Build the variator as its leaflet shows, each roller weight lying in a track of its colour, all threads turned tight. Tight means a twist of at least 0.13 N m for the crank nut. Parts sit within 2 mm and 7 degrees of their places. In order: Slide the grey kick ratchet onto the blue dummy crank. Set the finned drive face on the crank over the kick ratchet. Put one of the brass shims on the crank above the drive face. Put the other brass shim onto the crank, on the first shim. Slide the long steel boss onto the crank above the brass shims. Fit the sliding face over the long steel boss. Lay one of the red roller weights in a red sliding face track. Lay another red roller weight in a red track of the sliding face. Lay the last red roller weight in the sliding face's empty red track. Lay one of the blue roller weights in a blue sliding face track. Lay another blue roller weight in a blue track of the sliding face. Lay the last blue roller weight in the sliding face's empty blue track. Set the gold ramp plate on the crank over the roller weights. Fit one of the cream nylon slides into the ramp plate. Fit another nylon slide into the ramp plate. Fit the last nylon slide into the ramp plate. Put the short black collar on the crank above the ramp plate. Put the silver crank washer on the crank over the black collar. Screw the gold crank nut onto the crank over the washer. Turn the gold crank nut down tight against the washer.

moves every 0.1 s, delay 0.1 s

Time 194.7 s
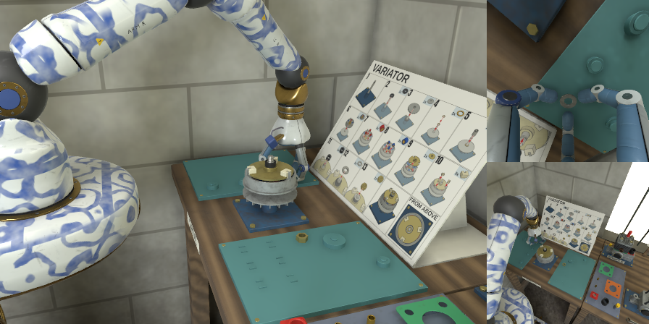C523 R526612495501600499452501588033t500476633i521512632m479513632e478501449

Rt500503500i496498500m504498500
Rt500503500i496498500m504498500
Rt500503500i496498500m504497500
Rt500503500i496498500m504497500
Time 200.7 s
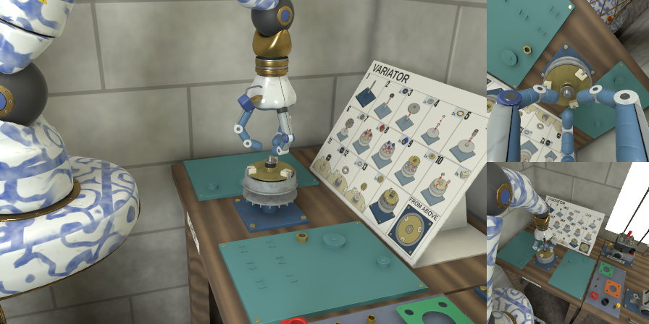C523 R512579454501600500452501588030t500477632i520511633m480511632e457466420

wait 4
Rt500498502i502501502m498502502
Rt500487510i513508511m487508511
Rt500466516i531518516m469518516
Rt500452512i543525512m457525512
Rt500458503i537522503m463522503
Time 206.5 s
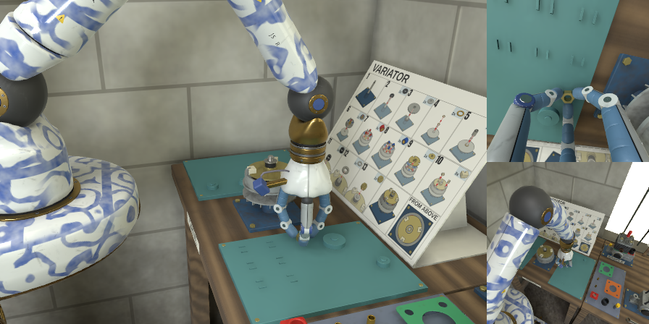C523 R526608425500600500503500600020t500482646i515509647m485509647e477481415

Rt500501499i498499499m502499499
Rt500504498i494496497m506497497
Rt500507496i490494494m510494494
Rt500509496i489493494m511494494
Rt500508496i489494494
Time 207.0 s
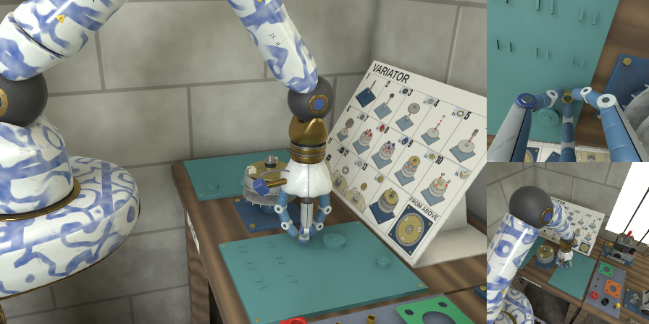C523 R526608425500600500503500600015t500484646i513508646m487508646e477481415

R500498500
R500495500
R500488500
R499481500
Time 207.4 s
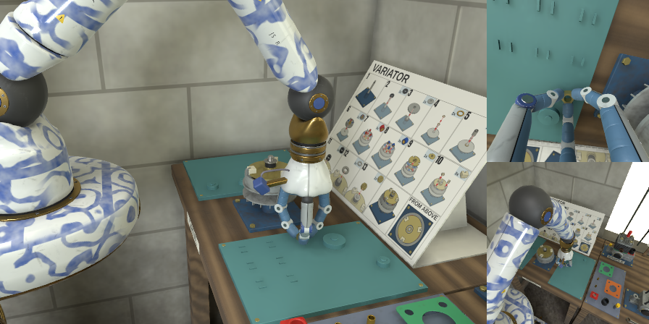C523 R526607425500600500503500600014t500485646i513507646m487508646e476480415

R499475501500496500500
R499472502500488500500
R499472504500479500500
R497472506500471500500
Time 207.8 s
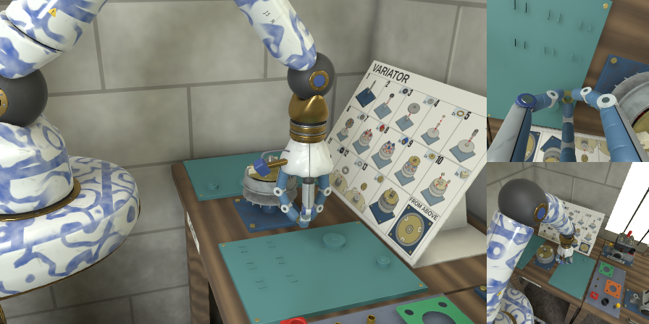C523 R526598426500600500495500600014t500485646i513507646m487508646e471475414

R496472508500465500500
R495473510500462500500
R494475512500462500500
R493478516500462500500
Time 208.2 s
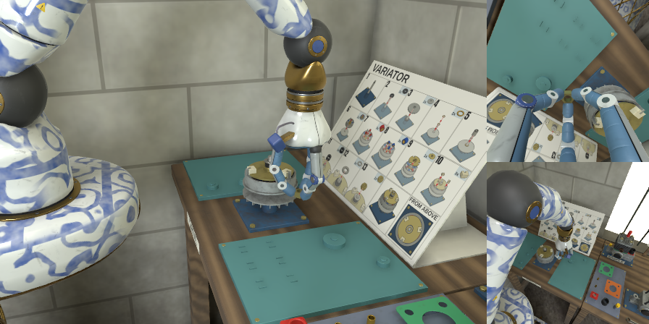C523 R524587428500600500455500589014t500485646i513507646m487508646e465470410

R491481519500462501500
R490484521500462501500
R489487523500462500500
R488491525500462500500
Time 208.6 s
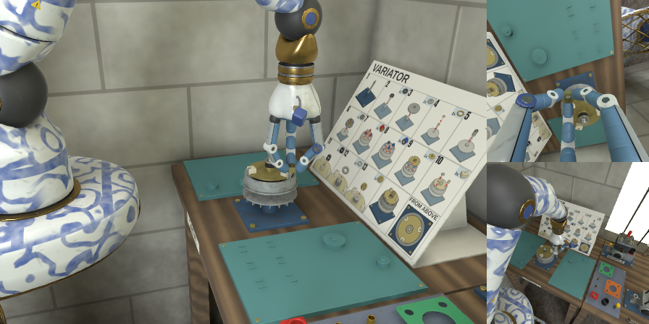C523 R520577437500600500411500545014t500485646i513507646m487508646e460467409

R487494525500463500500
R488498526500465501500
R489500524500471501500
R491501520501480500500
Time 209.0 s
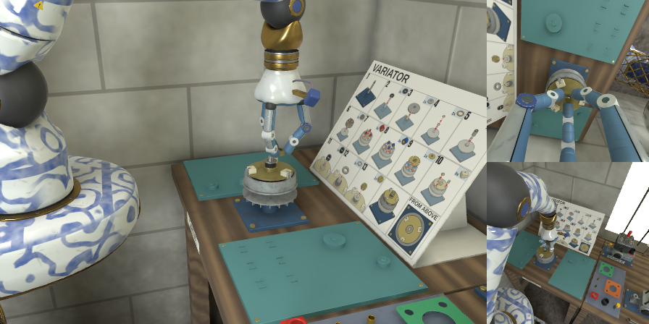C523 R515575447500600499400500492014t500485646i513507646m487508646e459466410

R493501512501489500500
R497500505
hold
R500500500
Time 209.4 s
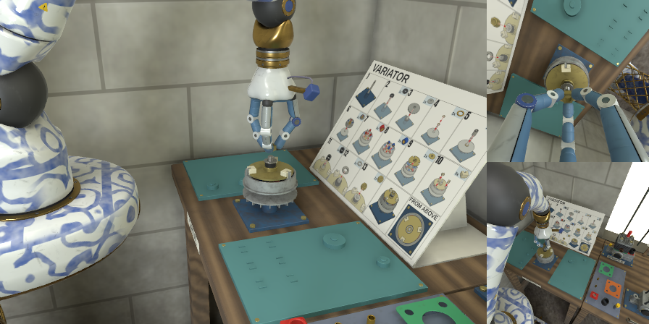C523 R512575453500600500404500472014t500485646i513507646m487508646e460466411

hold
hold
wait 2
R500506501
R500511501
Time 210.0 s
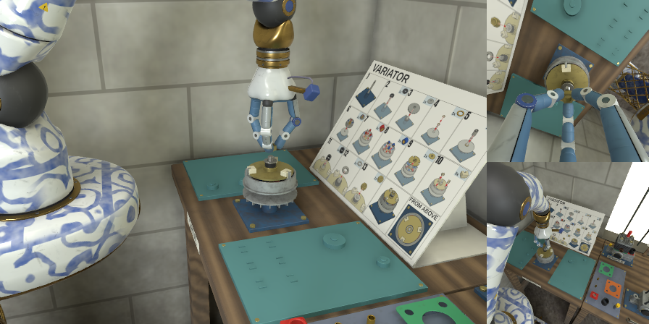C523 R512575453500600500404500473014t500485646i513507646m487508646e460466411

R500512501i490493495
R500509500
R500505499
hold
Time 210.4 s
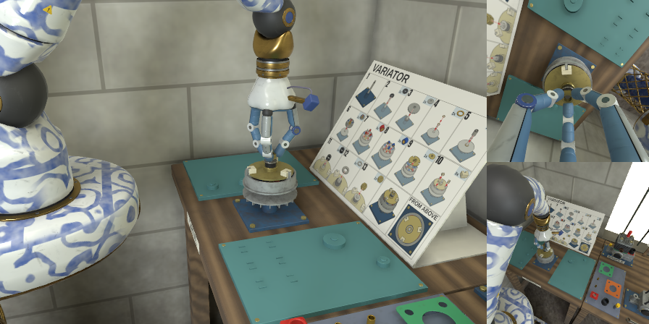C523 R512580454500600500404500472014t500485646i513507646m487508646e462468412

hold
R500501500500516500500t500511495i486492491m513492492e497498507
R500501500500533500500t500512495i485491491m514491492
R500501500500545500500m514491491
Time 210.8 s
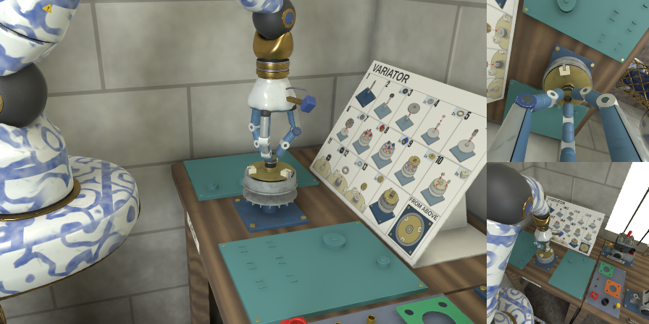C523 R512580454500600500401500487014t500485646i513507646m488508646e462468413

R500501500500551500500t500512494
R500501500500554500500
R500501500500555500500
R500500500500554500500
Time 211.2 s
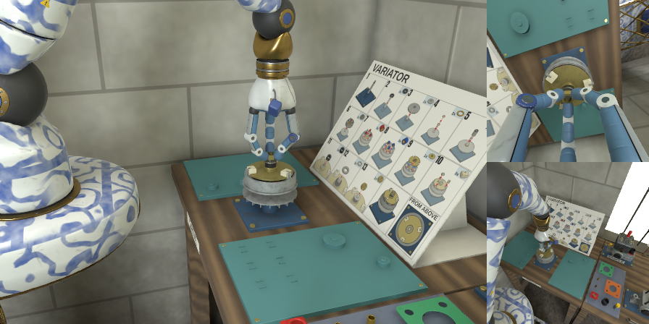C523 R512580454500600500418500558014t500485646i513506646m488508646e459466417

R500500500500554500500
R500501500500555500500
R499501500500555500500
R499500500500554501500
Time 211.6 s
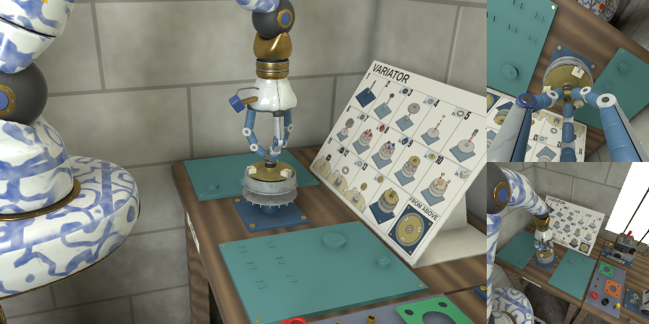C523 R513580454501600500485500599014t500485646i513506646m488508646e457466422

R499501500500553501500
R500501500500553500500
R499500500500554500500
R499501500500554500500i484492491m514490492
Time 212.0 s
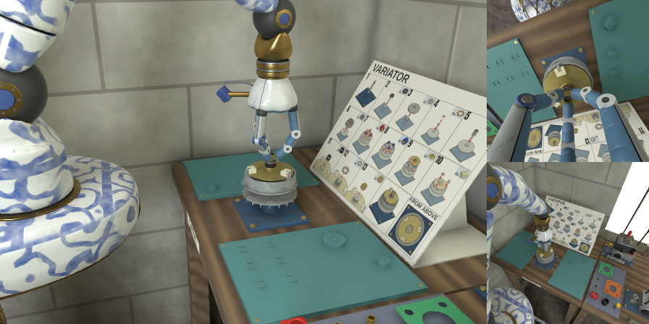C523 R513580454500600500560500580014t500485646i513507646m488508646e455466426

R499501500500554500500
R499500500500554500500
R499501500500554500500
R499501500500554500500
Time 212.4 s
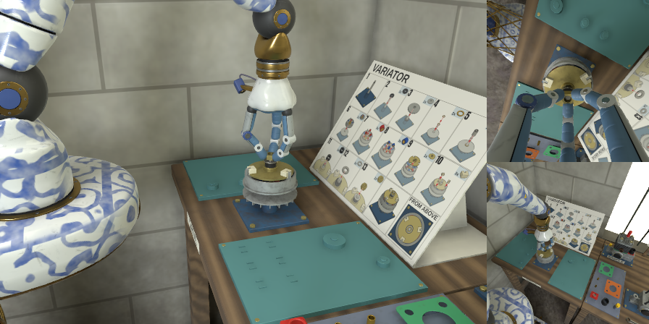C523 R513580453500600500597500523014t500485646i513507646m487508646e453466431

R499501500500554501500
R499501500500554501500e495503515
R499501500500554500500
R499501501500554500500
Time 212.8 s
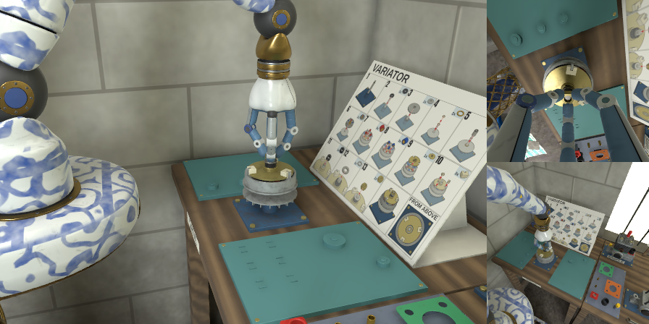C523 R513580453500600500578500438014t500485646i513507646m487508646e451466436

R499501501500554500500
R499501501500553500500
R499501500500554500500
R499501501500554501500
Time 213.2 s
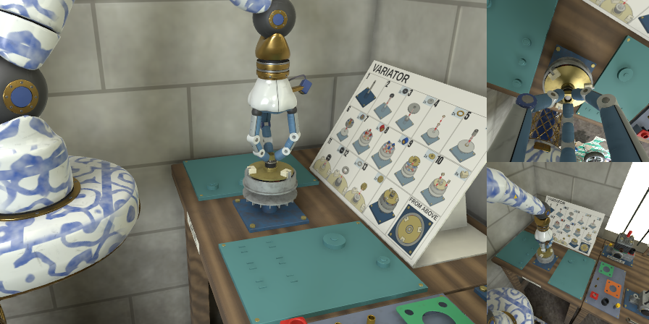C523 R513580453500600500510500401014t500485646i513507646m487508646e449468441

R499501501500553501500
R499501501500548500500
R499501501499539500500
R499501501500523501500
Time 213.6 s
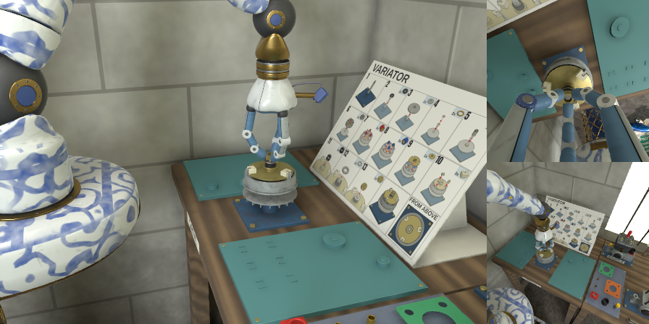C523 R513580453500600500447500415014t500485646i513507646m488508646e446469447

hold
R500501500500501500500
hold
Rt500509496i488494493m510492494
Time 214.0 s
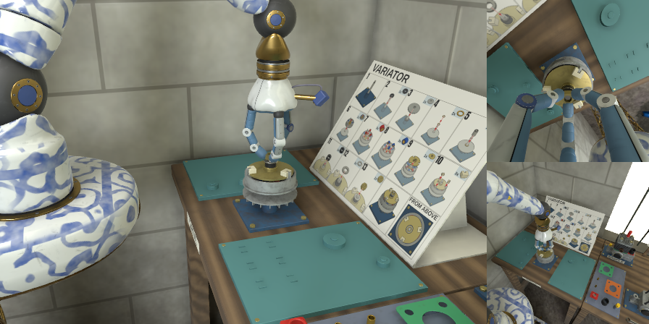C523 R513580453500600500430500429014t500485646i513507646m488508646e446470449

Rt500503499i496498498m504497498
Rt500499500i501500500m499500500
Rt500499500i501500500m499501500
Rt500498500i501501500m498501500
Rt500498500i501501500m498501500
Rt500497500i502501500m498501500
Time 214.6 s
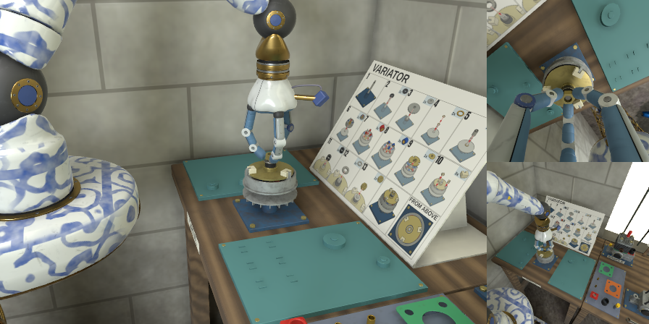C523 R513580454500600500430500428019t500482646i516508646m486509646e446470449

Rt500499500
Ri501501500m498501500
Rt500499500i501501500m498501500
Ri501501500
R500500500i501501500m498500500
R500501500500497500500t500499500
R500501500500484500500
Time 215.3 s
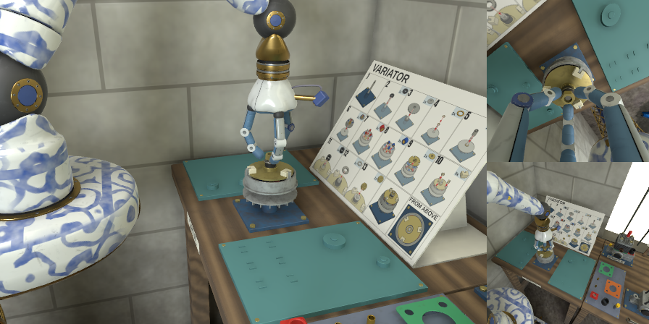C523 R513580454500600500431500428025t500480646i518510646m482510646e446470449

R500500500500469500500
R500499500500458500500
R500499500500451500500
R500500500500448500500
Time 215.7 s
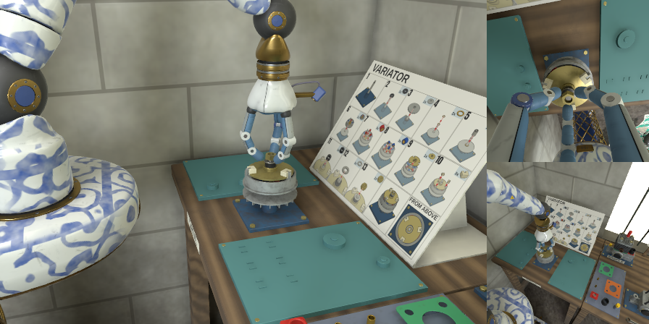C523 R512580454500600500464500407026t500479646i518510646m482510646e447469446

R501500500501448500500
R500499500501447500500
R500499500501447500500
R500499500500448500500
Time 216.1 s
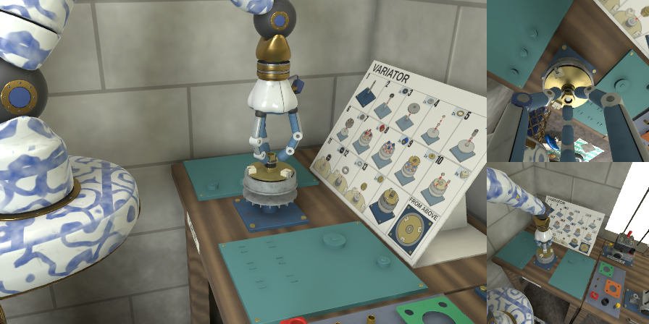C523 R513580454500600500549500413026t500479646i518510646m482510646e450467440

R500500500500448500500
R500500500500447500500
R500500499501448500500
R500499499501448500500
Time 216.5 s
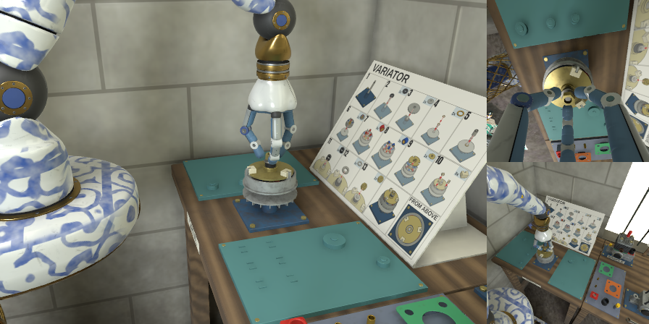C523 R513580454500600499596500472026t500479646i518510646m482510646e452466435

R500499500500448500500
R500500500500448500500
R500500500500448500500
R500500500500447500500
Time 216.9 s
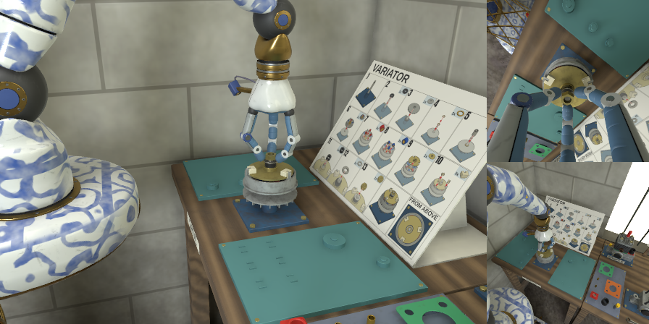C523 R513580454500600500592500538026t500479646i518510646m482510646e454466430

R500500500500447500500
R500500500500448500500
R500500499500448500500
R500500499500448500500
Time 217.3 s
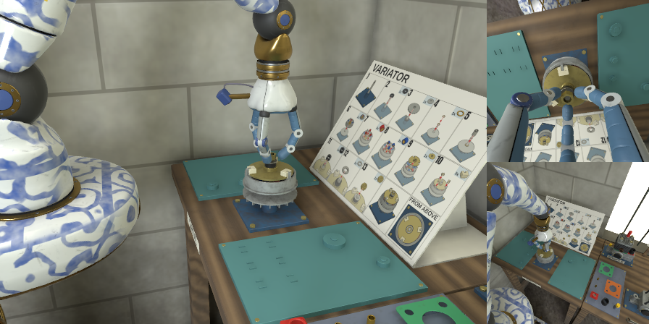C523 R513580454500600500539500592026t500479646i518510646m482510646e456466425

R500500500500447500500
R500500500500447500500e503501493
R500499500500448500500
R500499500500448500500
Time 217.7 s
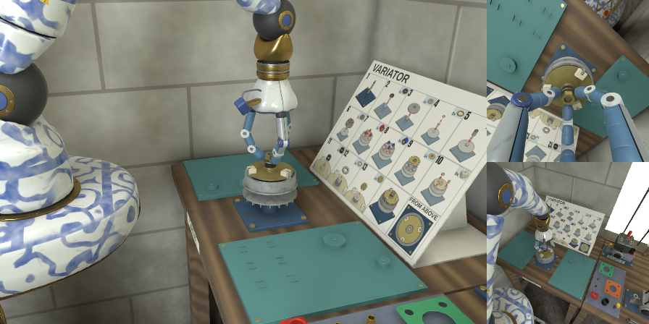C523 R513580454500600500454500589026t500479646i518510646m482510646e458466421

R500500500500449500500
R500500500500453500500
R500500500500461500500
R500500500500477500500
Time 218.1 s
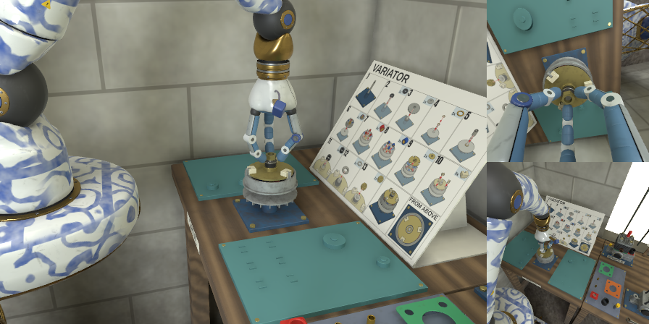C523 R513580454500600500407500537026t500479646i518510646m482510646e460467417

hold
hold
Rt500502500i498499500m502499500
Rt500504500i496498500m504498500
Ri496498500
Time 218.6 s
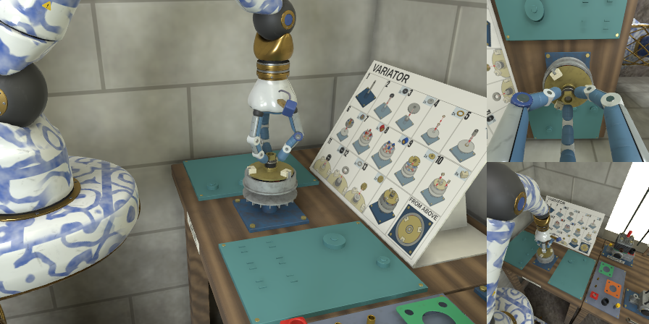C523 R513580454500600500403500524026t500479646i518510646m482510646e461467416

Rt500504500i496498500m504498500
Rt500504500i496498500m504498500
Rt500504500i499500500m504498500
Rt500502499i495497498m504498498
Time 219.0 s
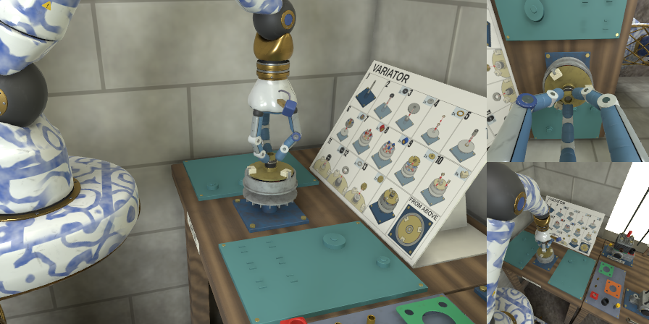C523 R513580454500600500403500524016t500484647i515508647m486508647e461467416

Rt500507496i489494494m510495494
R500500500500502500500t500508495i487493492m511494493
R500499500500515500500i488493493
R500499500500531500500
R500499500500543500500
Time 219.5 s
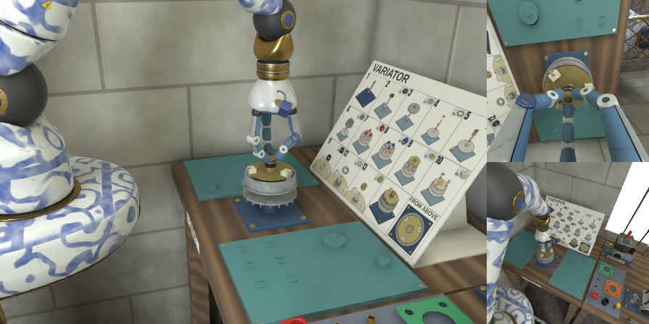C523 R513580454500600500408500539014t500485646i514507646m487508646e460467416

R500499500500549500500t500509496i487493493m511493494
R500499500500552500500t500510496i485493492m513492493
R500499500500552500500t500511495i484492491m514491492
R500499500500552500500
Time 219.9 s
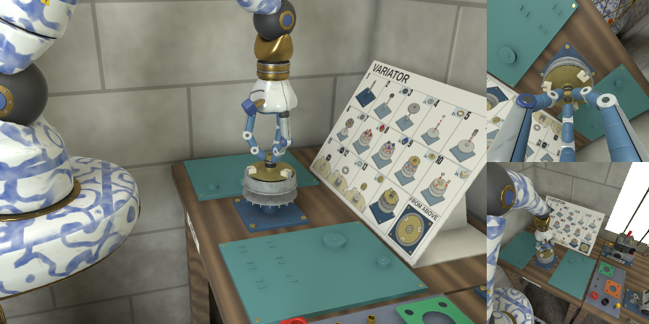C523 R513581454500600500457500590014t500485646i514507646m487507646e458466421

R500499500500553500500
R500499500500553500500
R500499500500553500500
R500499500500553500500
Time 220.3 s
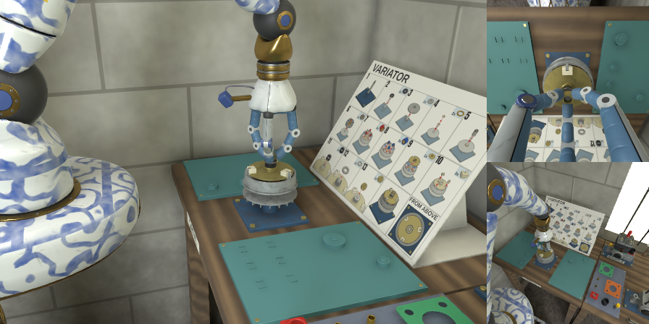C523 R513581454500600500523500597014t500485646i513507646m487507646e456466425

R500499500500552500500
R499499500500552500500
R499499500500552500500
R500499500500553500500
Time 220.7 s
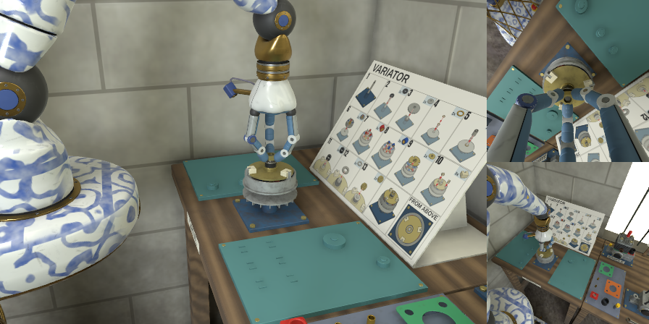C523 R513580453500600500589500545014t500485646i513507646m487507646e454466429

R500499501500553500500
R500499501500553500500
R500499500500552500500
R500499500500552500500
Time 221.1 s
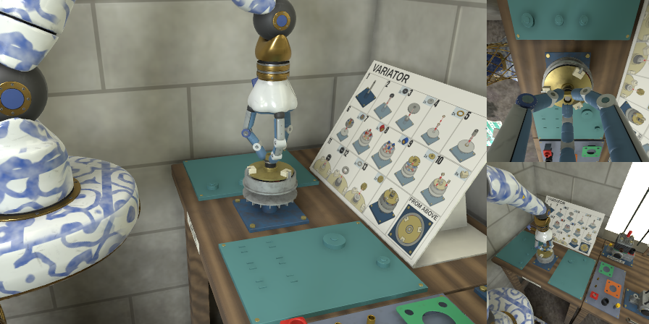C523 R513580453500600500595500468014t500485646i513507646m487507646e452466434

R500499501500553500500e494503515
R500499501500553500500
R500499501500553500500
R500499500500552500500
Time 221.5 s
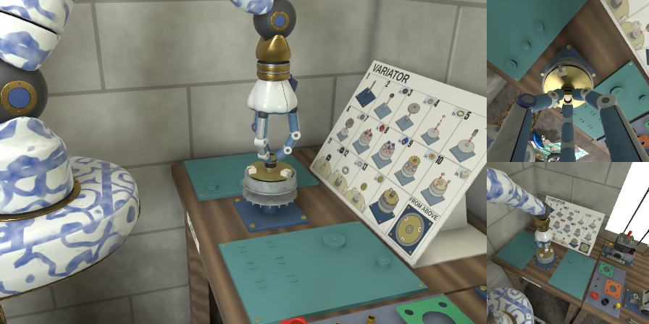C523 R513580453500600500545500411014t500485646i513507646m487507646e450467439

R500500500500552500500
R500500500500552500500
R500499500500552500500
R500499501500547500500
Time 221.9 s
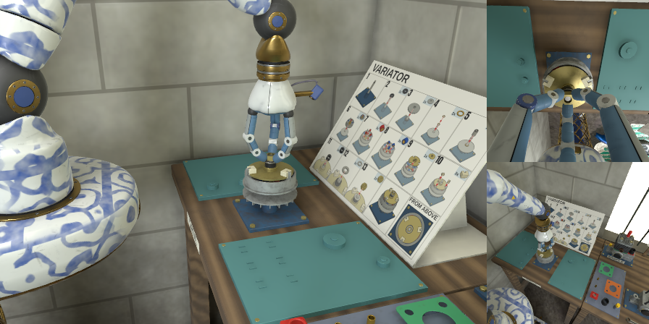C523 R513580453500600500470500405014t500485646i513507646m487507646e448469444

R500500501499538501500
R500500500499523501500
R500499500500508500500
hold
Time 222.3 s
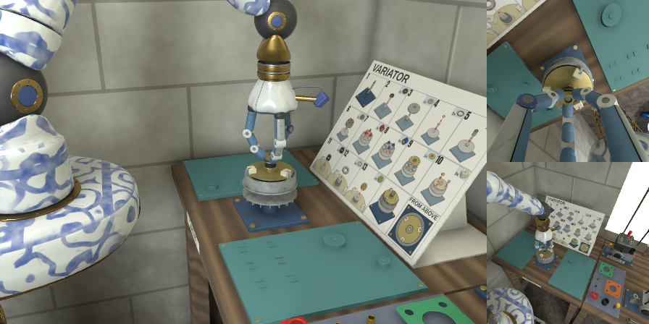C523 R513580453500600500430500428014t500485646i513507646m487507646e446471449

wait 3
Rt500506497i492495496m508495496
Rt500501500i499500500m501500500
Rt500499500i501500500m499500500
Rt500498500i501501500m499501500
Rt500498499i501501499m498501499
Rt500497499i502501499m498501499
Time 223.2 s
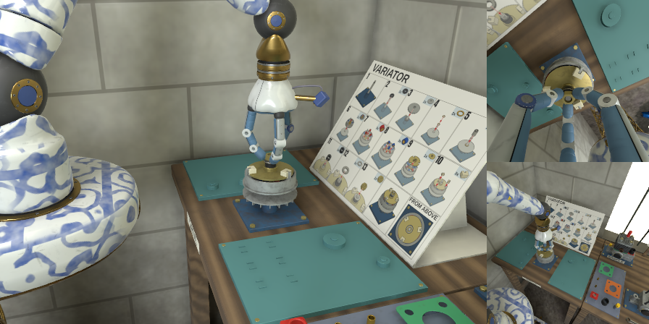C523 R513580454500600500431500428018t500483646i515509647m485508647e446470449

Rt500498500m498501500
Ri502501500m498501500
Rt500499501
R500501500t500499501
R500501500500492500500t500499500m499501500
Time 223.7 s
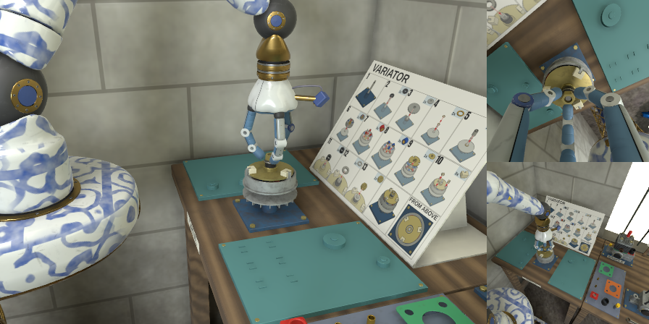C523 R513580454500600500431500428024t500480646i517510646m483510646e446470449

R500500500500477500500t500499500
R500500500500463500500
R500500500500454500500
R500499500501449500500
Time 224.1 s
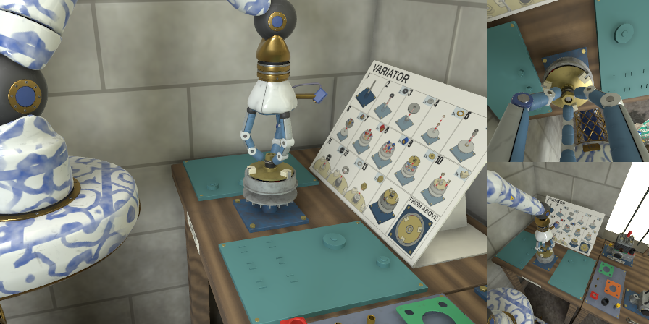C523 R513581454500600500464499407025t500479646i517510646m482510646e447470446

R500499500501447500500
R500499499500447499500
R500500499500448499500
R500499500500448500500
